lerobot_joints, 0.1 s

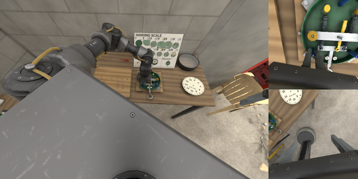R joints -32 146 36 127 -52 28 170, 422 -301 408, 0 0 -100, 0 -100 0, 110. L joints 74 26 -110 92 -64 -15 -4, 481 202 39, 0 0 -100, 36 -93 0, 13. Torso joints 897. Base. Head 34 63. Camera 102 36 724, 37 26 -89, 56 -83 0
{"right_j1.pos": -31.9, "right_j2.pos": 145.5, "right_j3.pos": 36.3, "right_j4.pos": 127.4, "right_j5.pos": -52.5, "right_j6.pos": 28.0, "right_j7.pos": 170.0, "right_grip.pos": 100, "left_j1.pos": 74.5, "left_j2.pos": 25.6, "left_j3.pos": -109.7, "left_j4.pos": 91.8, "left_j5.pos": -64.0, "left_j6.pos": -14.7, "left_j7.pos": -3.5, "left_grip.pos": 11, "t1.pos": 896.9, "forward.pos": 0.0, "left.pos": 0.0, "turn_left.pos": 0.0, "pan.pos": 34.3, "tilt.pos": 63.1}

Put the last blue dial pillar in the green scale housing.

{"right_j1.pos": -31.9, "right_j2.pos": 145.5, "right_j3.pos": 36.3, "right_j4.pos": 127.4, "right_j5.pos": -52.5, "right_j6.pos": 28.1, "right_j7.pos": 170.0, "right_grip.pos": 100, "left_j1.pos": 74.5, "left_j2.pos": 25.6, "left_j3.pos": -109.7, "left_j4.pos": 91.8, "left_j5.pos": -64.0, "left_j6.pos": -14.8, "left_j7.pos": -3.6, "left_grip.pos": 21, "t1.pos": 896.9, "forward.pos": 0.0, "left.pos": 0.1, "turn_left.pos": 0.0, "pan.pos": 34.3, "tilt.pos": 63.0}
